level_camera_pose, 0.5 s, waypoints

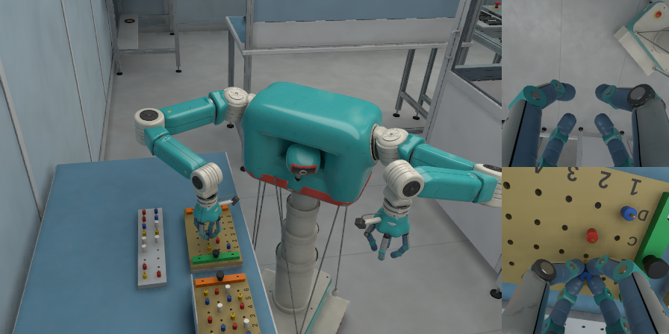R -98 974 1062, 0 100 1, -38 1 -93, 8, tips 0 -11 123, 11 0 123, 0 11 124, -11 0 123. L 358 802 833, 0 100 -1, -89 0 46, 32, tips 0 22 123, 22 0 123, 0 -23 124, -23 0 123. Base. Camera 1045, 2 56 83, 100 -4 0
R476743515500600501462501407008t500500500i500500500m500500500r500500500 L590700458500600499411500546032t500500500i500500500m500500500r500500500 B500500500

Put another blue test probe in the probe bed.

R475746515500600501462501407000t500503498i494500498m500494497r505500498
